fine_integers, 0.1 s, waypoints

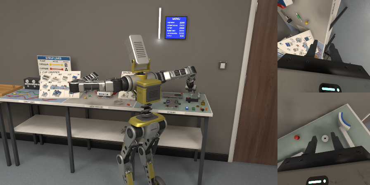R 193 -816 910, 34 -61 -72, -87 -49 1, 45. L 507 266 1026, 66 6 -75, -55 72 -43, 39. Base. Camera -1327 1010 1591, 78 -56 -29, -58 -81 1
19330,-81636,90971,22467,-13136,9040,4533,50732,26590,102563,-9376,22445,-2721,3926,0,0,0

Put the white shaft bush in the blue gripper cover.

19538,-82033,88771,22545,-13063,9087,4533,50700,26715,102632,-9418,22448,-2778,3926,-4,1,-2
